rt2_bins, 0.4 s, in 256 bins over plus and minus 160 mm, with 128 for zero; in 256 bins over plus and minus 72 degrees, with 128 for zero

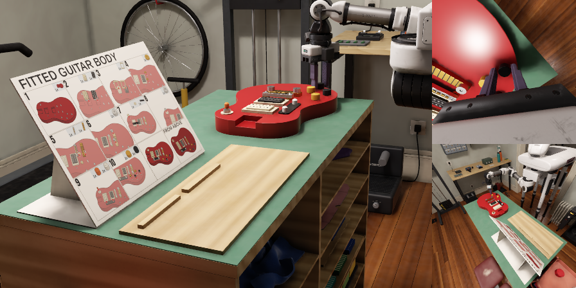R 572 -325 941, 0 0 -100, -56 -83 0, 31. Base. Camera 71 1304 1335, 45 -83 -32, -89 -46 -5

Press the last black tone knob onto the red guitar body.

0 127 127 162 128 128 128 93 128 128 128
